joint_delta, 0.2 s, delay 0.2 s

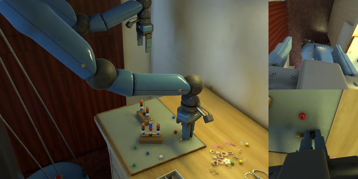R joints 10 32 50 0 -81 -123, 602 -311 22, 0 0 -100, 92 39 0, 11. L joints -1 38 70 0 -108 1, 645 204 197, 0 0 -100, 0 -100 0, 94. Torso joints 704. Base. Camera 141 -957 695, 30 80 -51, 93 -37 -3

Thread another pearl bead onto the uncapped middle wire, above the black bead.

R470437662499401577497 L500499502500499500500
